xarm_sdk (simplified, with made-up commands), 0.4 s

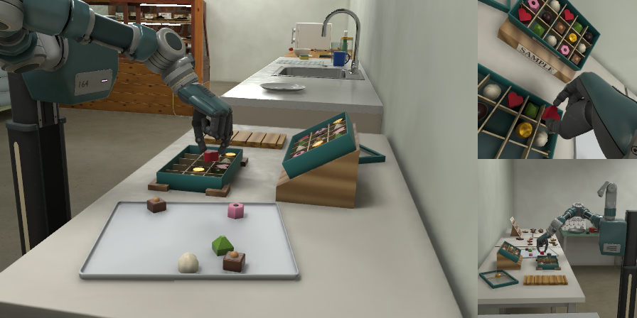R 519 -81 86, 0 -1 -100, 98 20 0, 14, tips 15 25 125, 15 64 126, 6 44 68, -10 41 61, -22 40 55. Base. Camera 992 -927 352, -42 86 -29, 90 44 3
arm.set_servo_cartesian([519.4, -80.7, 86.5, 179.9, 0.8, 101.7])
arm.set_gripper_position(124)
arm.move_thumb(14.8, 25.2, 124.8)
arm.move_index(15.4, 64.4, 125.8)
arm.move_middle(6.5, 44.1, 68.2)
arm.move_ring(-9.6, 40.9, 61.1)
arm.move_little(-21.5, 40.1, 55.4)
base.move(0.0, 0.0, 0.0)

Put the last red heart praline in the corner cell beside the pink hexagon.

arm.set_servo_cartesian([477.8, -34.4, 84.4, 179.8, 0.9, 119.5])
arm.set_gripper_position(0)
arm.move_thumb(15.1, 30.2, 124.0)
arm.move_index(15.2, 60.1, 124.7)
arm.move_middle(6.4, 44.1, 68.0)
arm.move_ring(-9.7, 41.0, 60.9)
arm.move_little(-21.3, 40.1, 55.5)
